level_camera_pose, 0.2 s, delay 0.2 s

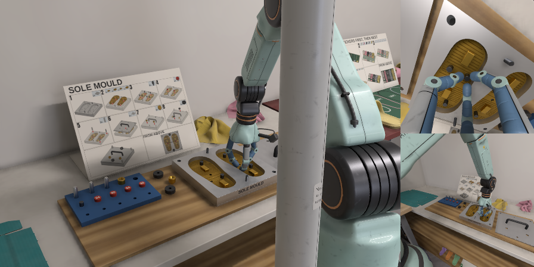R 149 604 1024, 0 100 0, -82 0 -57, 16, tips 0 -16 147, 14 6 146, -14 8 146. Base. Camera 657, 1 44 90, 100 -3 0
R537651506500600500418500443016t500500500i500500500m500500500 B500500500

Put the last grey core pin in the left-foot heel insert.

R530645503500600500418500443020t500498500i501501500m498501500
